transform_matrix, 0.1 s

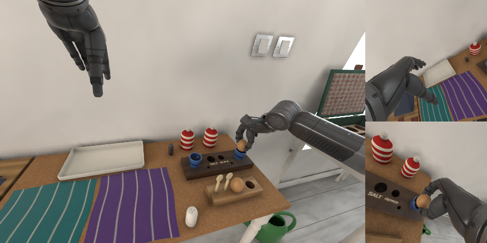R 551 -453 102, 0 0 -100, 98 -20 0, 38, tips 16 18 125, 24 71 126, 6 71 126, -10 42 58, -21 41 53. L 536 24 384, 0 0 -100, -100 0 0, 96, tips 15 12 123, 21 -106 124, 4 -106 125, -13 -107 122, -28 -104 102. Base. Head -19 19. Camera 188 -33 479, 80 -31 -51, -32 -94 7
right matrix: 0.203 0.979 0.001 0.551 0.979 -0.203 0.000 -0.453 0.000 0.001 -1.000 0.102; gripper: 0.038; thumb: 0.016 0.018 0.125; index: 0.024 0.071 0.126; middle: 0.006 0.071 0.126; ring: -0.010 0.042 0.058; little: -0.021 0.041 0.053
left matrix: 0.000 -1.000 0.002 0.536 -1.000 0.000 0.003 0.024 -0.003 -0.002 -1.000 0.384; gripper: 0.096; thumb: 0.015 0.012 0.123; index: 0.021 -0.106 0.124; middle: 0.004 -0.106 0.125; ring: -0.013 -0.107 0.122; little: -0.028 -0.104 0.102
base: 0.000 0.000 0.000
head: -0.336 0.340

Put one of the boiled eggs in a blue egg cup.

right matrix: 0.202 0.979 0.002 0.551 0.979 -0.202 0.000 -0.453 0.000 0.002 -1.000 0.099; gripper: 0.022; thumb: 0.016 0.024 0.124; index: 0.023 0.068 0.125; middle: 0.006 0.068 0.125; ring: -0.010 0.042 0.059; little: -0.021 0.041 0.054
left matrix: 0.000 -1.000 0.003 0.536 -1.000 0.000 0.002 0.024 -0.002 -0.003 -1.000 0.384
